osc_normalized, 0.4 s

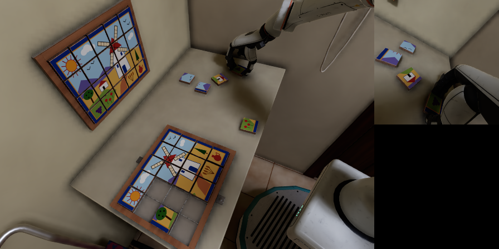R 663 -259 861, 0 0 -100, 100 -4 0, 51, tips 21 31 176, 33 102 178, 9 104 177, -14 57 91, -30 56 81. Base. Camera 291 412 1437, 46 -39 -79, -72 -69 -8

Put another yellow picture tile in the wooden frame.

[0.004, -0.001, 0.058, 0.000, 0.000, 0.000, 0.49, 0.003, 0.010, -0.003, -0.001, -0.020, -0.004, 0.001, -0.012, -0.005, 0.001, 0.006, -0.036, -0.001, 0.011, -0.027, 0.000, 0.000, 0.000]
